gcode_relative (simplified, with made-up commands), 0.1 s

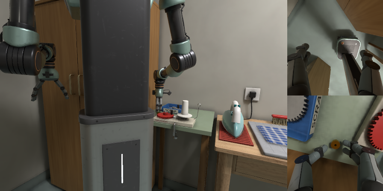R 397 -378 34, 0 0 -100, -91 40 0, 38, tips 0 -28 145, 12 27 147, -12 27 147. L 349 258 159, 0 0 -100, 0 -100 0, 126, tips 0 75 145, 12 -74 147, -12 -74 147. Base. Camera -566 83 315, 93 -34 -17, -34 -94 2

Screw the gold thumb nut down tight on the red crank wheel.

T1 G91 G1 X0.4 Y-0.4 Z-5.0 A0.0 B0.0 C0.0 S38.2
